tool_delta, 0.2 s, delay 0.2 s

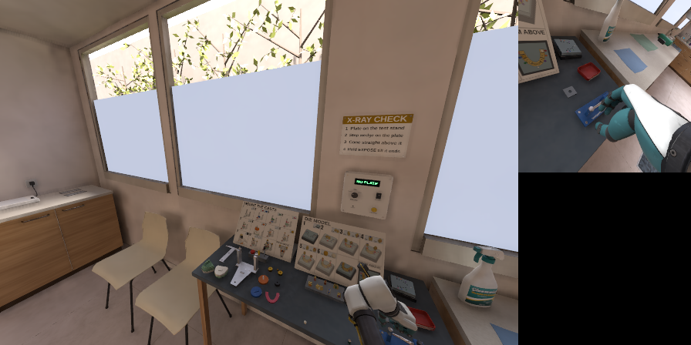R 449 650 460, -1 99 17, 100 1 1, 22, tips 15 28 124, 23 66 126, 7 65 125, -10 40 66, -21 39 60. Base. Head 3 13. Camera 772, 0 23 97, 100 0 0

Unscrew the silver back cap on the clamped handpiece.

R511523524500486494501t500500500i500500500m500500500r500500500l500500500 B500500500
